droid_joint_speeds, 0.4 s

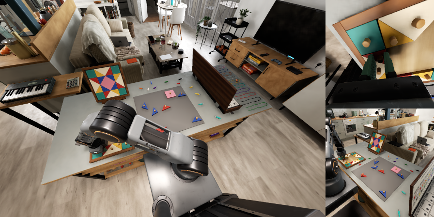R joints -58 48 93 0 39 -23, 322 424 40, 0 0 -100, 99 -15 0, 22. Torso joints 518. Base. Camera 9 143 736, 55 -20 -81, -34 -94 0

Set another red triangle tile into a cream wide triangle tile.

[0.14, -0.42, 0.43, -0.02, 0.05, 0.24, 0.73, 0.000, 0.000, 0.000, 0.000]
